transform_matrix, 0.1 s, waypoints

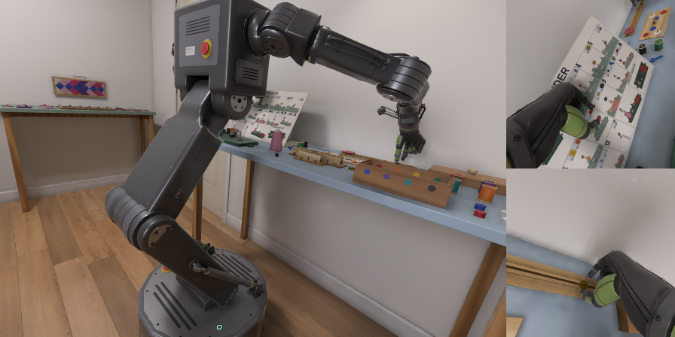R 592 -455 836, 5 8 -100, 96 -26 3, 16, tips 15 25 125, 15 69 125, 6 43 74, -10 40 66, -21 39 59. L 484 262 995, 1 0 -100, -77 64 0, 13, tips 15 -27 124, 15 -67 125, 6 -44 74, -10 -41 66, -21 -40 60. Base. Camera -481 -636 1005, 71 64 -28, 69 -72 9
right matrix: 0.259 0.965 0.050 0.592 0.962 -0.263 0.079 -0.455 0.089 0.027 -0.996 0.836; gripper: 0.016; thumb: 0.015 0.025 0.125; index: 0.015 0.069 0.125; middle: 0.006 0.043 0.074; ring: -0.010 0.040 0.066; little: -0.021 0.039 0.059
left matrix: -0.640 -0.768 0.007 0.484 -0.768 0.640 0.002 0.262 -0.006 -0.004 -1.000 0.995; gripper: 0.013; thumb: 0.015 -0.027 0.124; index: 0.015 -0.067 0.125; middle: 0.006 -0.044 0.074; ring: -0.010 -0.041 0.066; little: -0.021 -0.040 0.060
base: 0.000 0.000 0.000

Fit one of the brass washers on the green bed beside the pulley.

right matrix: 0.252 0.966 0.053 0.591 0.964 -0.255 0.076 -0.454 0.087 0.032 -0.996 0.831; gripper: 0.017; middle: 0.007 0.043 0.074; ring: -0.010 0.041 0.066; little: -0.022 0.040 0.059
left matrix: -0.642 -0.766 0.009 0.484 -0.766 0.642 0.005 0.262 -0.010 -0.004 -1.000 0.995; gripper: 0.012; ring: -0.010 -0.041 0.065; little: -0.021 -0.039 0.059
base: 0.000 -0.001 0.000
